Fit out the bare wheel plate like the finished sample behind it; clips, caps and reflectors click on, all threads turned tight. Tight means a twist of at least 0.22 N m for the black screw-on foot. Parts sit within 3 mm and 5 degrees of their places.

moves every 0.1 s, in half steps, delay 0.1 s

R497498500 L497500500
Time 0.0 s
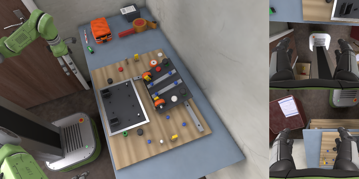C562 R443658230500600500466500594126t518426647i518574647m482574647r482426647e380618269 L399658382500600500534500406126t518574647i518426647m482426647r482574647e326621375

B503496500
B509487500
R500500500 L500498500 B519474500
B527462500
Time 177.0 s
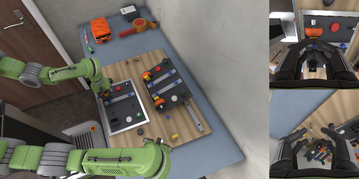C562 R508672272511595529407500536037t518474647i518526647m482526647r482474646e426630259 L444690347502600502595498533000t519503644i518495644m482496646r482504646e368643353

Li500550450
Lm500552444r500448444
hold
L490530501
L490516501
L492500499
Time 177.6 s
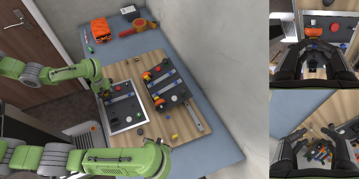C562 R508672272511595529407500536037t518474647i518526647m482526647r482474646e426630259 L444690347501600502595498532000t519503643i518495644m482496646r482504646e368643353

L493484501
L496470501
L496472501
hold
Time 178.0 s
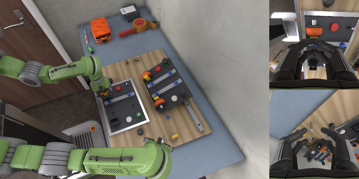C562 R508672272511595529407500536037t518474647i518526647m482526647r482474646e426630259 L444686347500600501595499533000t519503643i518495644m482496646r482504646e368641353

hold
hold
hold
hold
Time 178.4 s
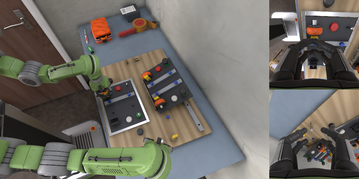C562 R508672272511595529407500536037t518474647i518526647m482526647r482474646e426630259 L443685347500600501595500533000t519503643i518495644m482496646r482504646e368640353

L499504498t500468475i500546458m500548453r500452452
L497512497t500473480i500541467m500543462r500457462
L497518497t499478485i500534475m500537471r500463471
L497520500t499484490i500527483m500529479r500471479
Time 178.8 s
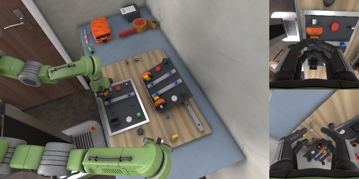C562 R508672272511595529407500536037t518474647i518526647m482526647r482474646e426630259 L443687346500600501595500533000t519503643i518495644m482496646r482504646e369641353

L497520500t500490494i500518490m500521486r500479486
L496522501t500497498i500508496m500511493r500489493
L496524501t500503501i500498501m500501499r500499499
L494532502t500487492i500521488m500524484r500475484
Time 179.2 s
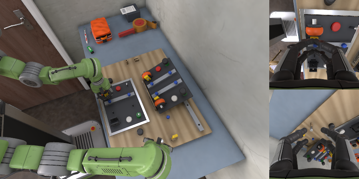C562 R508672272511595529407500536037t518474647i518526647m482526647r482474646e426630259 L444690346501600501595499533000t518505643i518494643m482494645r482506646e368643353

L494532502t500505503i500495504m500499501r500501501
L494532502t500506504
Lr500500501
Lt500505504i500496504m500501500
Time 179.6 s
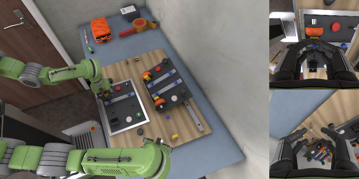C562 R507672271511595529407500536037t518474647i518526647m482526647r482474646e426630259 L444690346502600502595498533000t518505642i518494643m482493647r482507647e368643353

Lm500502500
Lt500504504i500494504r500498500
L493530501t500493497i500515494m500523487r500477487
L493516501t500478485i500535475m500542465r500457465
L493500501t500468473i500547456m500551444r500449444
L496482501t500467473m500550446
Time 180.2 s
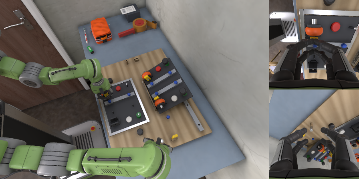C562 R508673272511595529407500536037t518474647i518526647m482526647r482474646e426631259 L444690346500600502595499532000t518504642i518495642m482496645r482504645e368643353

L496468501t500467474i500545457m500550448r500450447
L496472501
hold
hold
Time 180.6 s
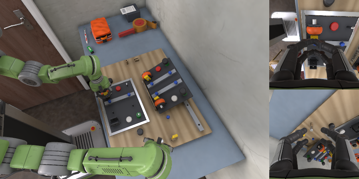C562 R508672272511595529407500536037t518474647i518526647m482526647r482474646e426630259 L443686346500600501595500533000t518504642i518495642m482496645r482504645e368641353

L500498500
hold
Lt500472479i500541465m500546456r500454456
Lt500477484i500535473m500540465r500459465
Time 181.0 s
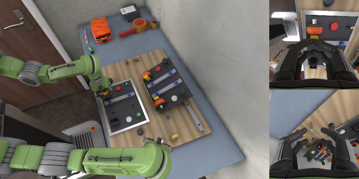C562 R508672272511595529407500536037t518474647i518526647m482526647r482474646e426630259 L444685346500600501595500533000t518504642i518495642m482496645r482504645e369640353

Lt500483489i500528481m500534474r500466474
Lt500489493i500520488m500526482r500473482
Lt500495497i500511494m500518489r500482489
Lt500502500i500502499m500508495r500491495
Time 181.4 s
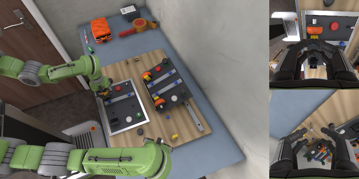C562 R508672272511595529407500536037t518474647i518526647m482526647r482474646e426630259 L443685346500600501595500533000t518506643i518495642m482495645r482505645e369640353

Lt500508502i500492503m500499499r500501499
Lm500499500
Lt500504502i500494503r500501500
Lt500486494i500519490m500520488r500480488
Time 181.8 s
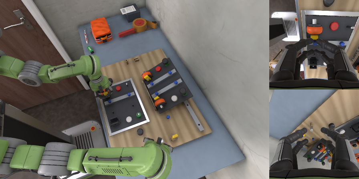C562 R508672272511595529407500536037t518474647i518526647m482526647r482474646e426630259 L444685346500600501595500533009t518513645i518488645m482493645r482507645e369640353

Lt500469481i500541469m500539467r500461467
Lt500463471i500546454m500546449r500454449
Lt500470476i500539463m500542456r500458456
Lt500476482i500534472m500536467r500463466
Lt500482487i500527480m500530476r500470475
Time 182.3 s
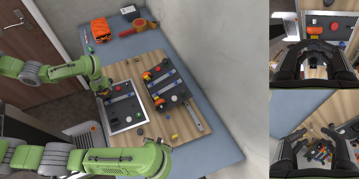C562 R508672272511595529407500536037t518474647i518526647m482526647r482474646e426630259 L444685346500600501595500533000t518506641i518496641m482495641r482505641e369640353

Lt500488492i500520487m500523484r500477483
Lt500494495i500511493m500516490r500484490
Lt500500499i500502499m500507497r500492497
Lt500506502i500492503m500498501r500501501
Lt500508503i500489505m500496503r500504503
hold
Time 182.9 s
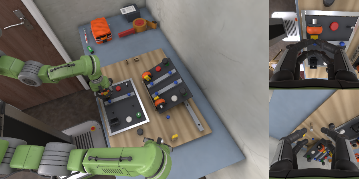C562 R508672272511595529407500536037t518474647i518526647m482526647r482474646e426630259 L444685346500600501595500533002t518510643i518493643m482493643r482506643e369640353

Lt500485492i500521488m500522486r500478486
Lt500467478i500543465m500542463r500458463
Lt500464472i500546454m500544451r500456451
Lt500473481i500536468m500539462r500461462
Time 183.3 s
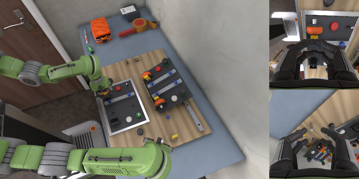C562 R508672272511595529407500536037t518474647i518526647m482526647r482474646e426630259 L444685346500600501595500533000t518506640i518497640m482495641r482504641e369640353

Lt500479486i500530477m500533472r500467472
Lt500485491i500523484m500527481r500473480
Lt500491494i500516490m500521487r500479487
Lt500497498i500507496m500513493r500487493
Lt500504501i500498501m500505499r500495499
Lt500510504i500488506m500496504r500504504
Lm500496503
Lt500497500i500503499m500507497r500492497
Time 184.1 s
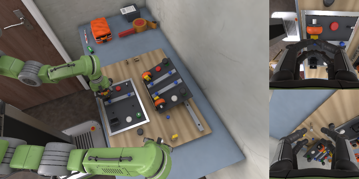C562 R508672272511595529407500536037t518474647i518526647m482526647r482474646e426630259 L444685346500600501595500533008t518513643i518489644m482492644r482508644e369640353

Lt500475487i500532478m500532477r500468476
Lt500463473i500548456m500544455r500455454
Lt500469475m500544453r500456452
Lt501474480i500536468m500540461r500460460
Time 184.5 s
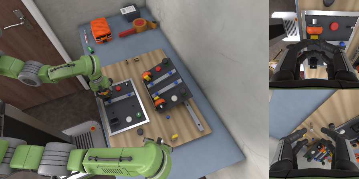C562 R508672272511595529407500536037t518474647i518526647m482526647r482474646e426630259 L444685346500600501595500533000t518506640i518496640m482495641r482504641e369640353

Lt501479485i500530476m500534471r500465469
Lt500485489i500523483m500528478r500471477
Lt500491494i500516490m500522486r500478485
Lt500497497i500508496m500515492r500485491
Lt500502501i500499501m500506498r500493497
Lt500508504i500490506m500497503r500502503
Lt500508504i500488506m500496503r500504503
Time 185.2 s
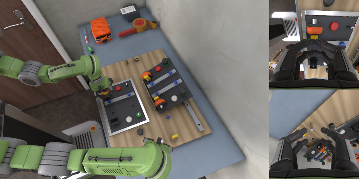C562 R508672272511595529407500536037t518474647i518526647m482526647r482474646e426630259 L444685346500600501595500533000t518509641i518495641m482494642r482506642e369640353

Lt500498500i500502500m500507497r500493497
Lt500477487i500531479m500531478r500468477
Lt500463474i500547457m500544456r500455455
Lt500469475i500540459m500543453r500456452
